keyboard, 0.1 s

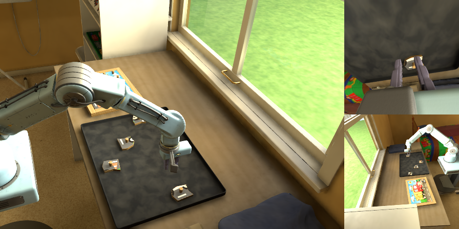R 45 841 794, 0 100 0, 93 0 38, 25. Base. Camera 1689, 4 61 79, 100 -7 0

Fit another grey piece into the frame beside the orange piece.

> d12 f3 s15
